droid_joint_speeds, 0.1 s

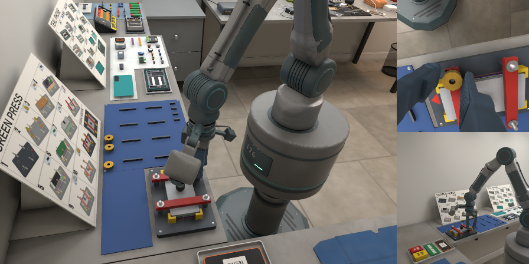R joints -10 20 125 3 32 51, 456 80 60, 3 3 -100, 69 72 5, 33. Torso joints 106. Base. Camera 754 540 657, -41 -65 -64, -87 49 6

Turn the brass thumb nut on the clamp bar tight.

[0.01, -0.02, 0.06, 0.15, -0.01, -2.32, 0.63, 0.000, 0.000, 0.000, 0.00]
